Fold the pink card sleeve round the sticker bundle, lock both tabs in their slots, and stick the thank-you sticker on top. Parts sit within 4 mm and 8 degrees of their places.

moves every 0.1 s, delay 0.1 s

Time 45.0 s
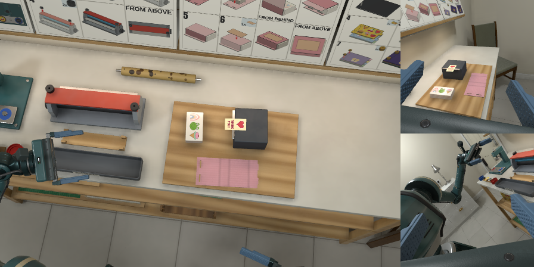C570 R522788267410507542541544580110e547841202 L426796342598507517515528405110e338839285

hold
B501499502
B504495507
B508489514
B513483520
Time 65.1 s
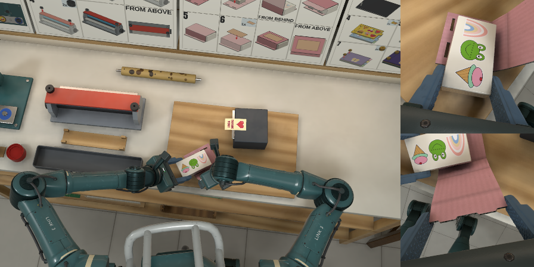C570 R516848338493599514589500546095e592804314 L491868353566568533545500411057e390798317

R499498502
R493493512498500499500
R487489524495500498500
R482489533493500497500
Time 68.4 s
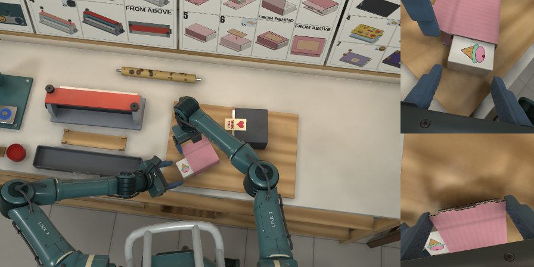C570 R499866371509598482589500546095e544805326 L484868349565568535547500412064e383797312

hold
hold
L502500501500500500494
L512501506
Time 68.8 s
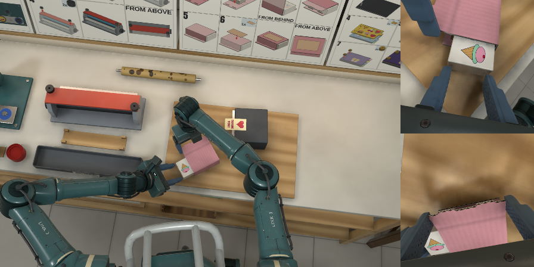C570 R499866371509598482589500546095e544805326 L484868349564568535548500412038e384798312

L521501512
L521501511
L513499507501500500494
L504491503502500497500
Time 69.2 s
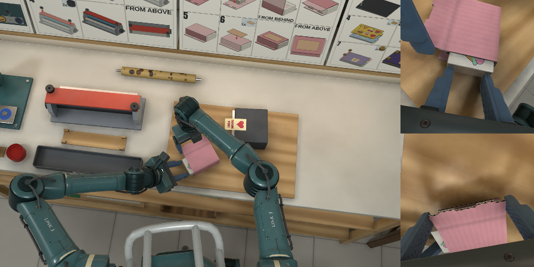C570 R499866371509598482589500546095e544805326 L491868353564568535548500412032e390799317

L500482501504500493494
L498479500505500490500
L500480501505500491492
L511486508503500494500e499516495
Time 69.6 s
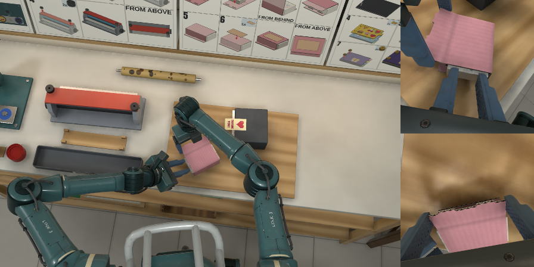C570 R499866371509598482589500546095e544805326 L491861353571559538548500412020e384802312

L521494514
R500501500 L519505511
R500502500500500500514 L510511506
R500501500500500500511 L503510501
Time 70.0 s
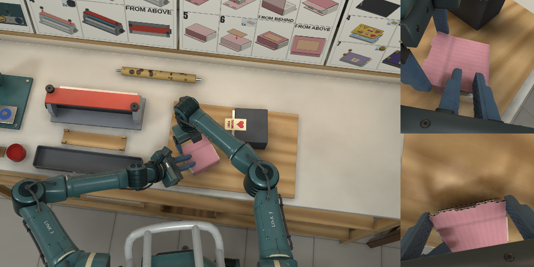C570 R499866371509598482589500546095e544805326 L498860357573556539547500412016e389808315

R500501500
hold
R500498500
R501489498
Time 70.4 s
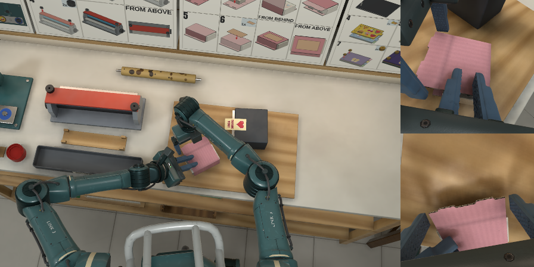C570 R499867371509598482589500546106e544805326 L498861358573556539547500412016e390809315

R503480496500501500496
R503483495500508500500
R503492495500515500500
R502498495499519500500
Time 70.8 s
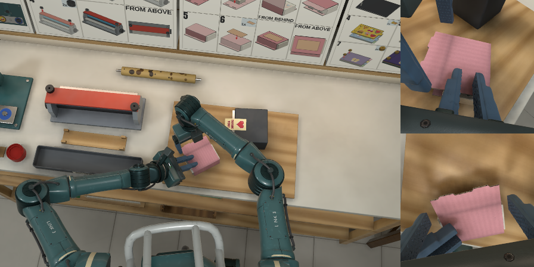C570 R500861370509598482591500542102e548803327 L498861358573556539547500412016e390809315

R501500496499520500500
R501500496500520500500
R502500495500519500500
R504500494500519500500
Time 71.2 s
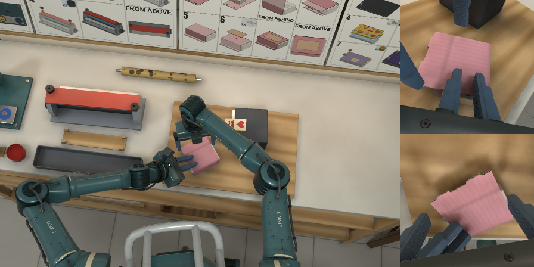C570 R501860368503598480599500512102e554804327 L498861358573556539547500412016e390809315

R503500493500520501500
R503499494500520501500
R503499494499519500500
R503500494499519500500
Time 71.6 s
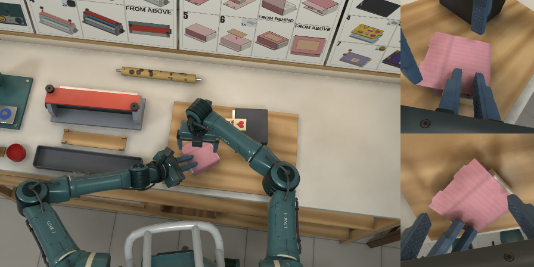C570 R502860365496598480599500484102e560806326 L498861358573556539547500412016e390809315

R503500494500520500500
R503500495500520500500
R502500496500519500500
R501500497500519500500
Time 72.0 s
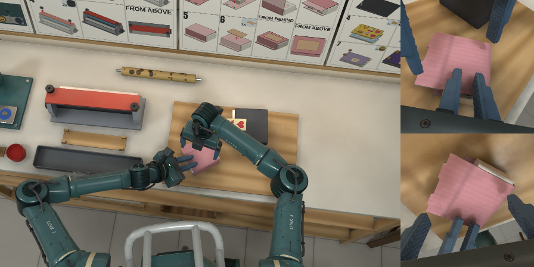C570 R503860363491598481590500457102e565808324 L498861358573556539547500412016e390809315

R500500498500520501500
R501500498500520501500
R503500496499519500500
R504500494499519500500
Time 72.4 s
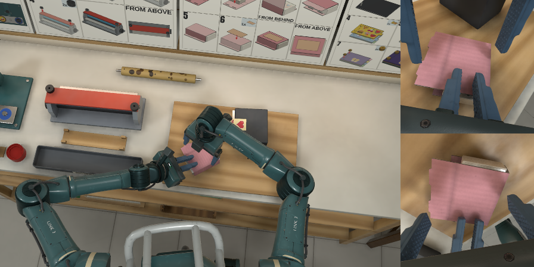C570 R503860362486598485576501435102e569809323 L498861358573556539547500412016e390809315

R503501494500519500500
R503502495500520500500
R502503496500518500500
R501502498500511500500
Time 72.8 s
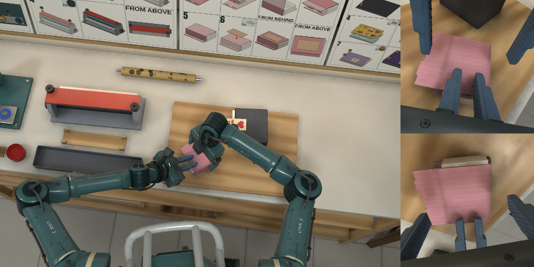C570 R505860359482598489552500415102e575812321 L498861358573556539547500412016e390809315

hold
hold
hold
R500509504500501500500
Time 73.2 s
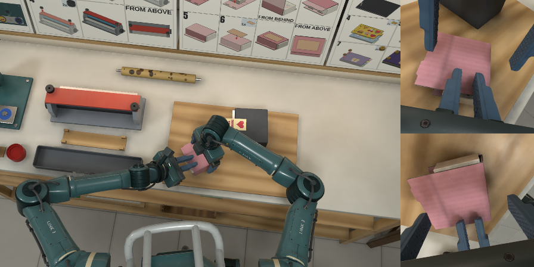C570 R505860359482598490547500412102e575812320 L498861358573556539547500412016e390809315

R498517507500501500495
R498520506
R498517505500500500492
R499516503
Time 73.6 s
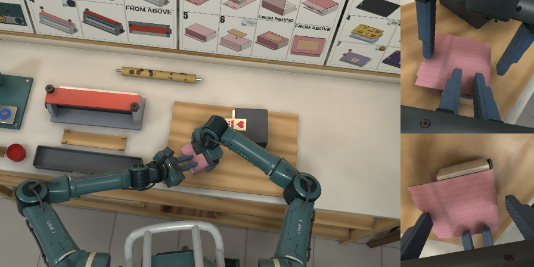C570 R504867361481598491546500411091e573814320 L498861358573556539547500412016e390809315

R500518502 L499501501
R500515501 L498494506
L498486509
L499487507
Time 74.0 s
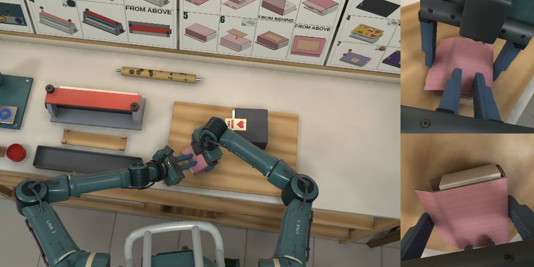C570 R504872362482598491546500411093e572816320 L498859360573556539548500412016e390806316

hold
hold
R500500500500500500490
R500500500500500500490
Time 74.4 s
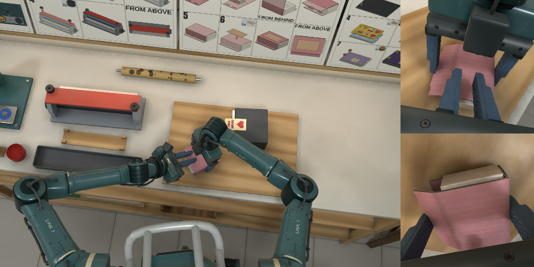C570 R504872362482598491546500411092e572816320 L497858360573556539548500412016e390804316

R500500500500500500490
R500500500500500500493
hold
hold
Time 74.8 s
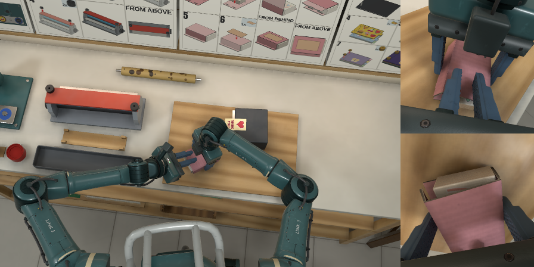C570 R504872362482598491546500411080e572816320 L497858360573556539548500412016e390804316

L500501501
L500509502
R500500500500500500495 L499515503
R499500501 L498512504
R498500503 L497507505
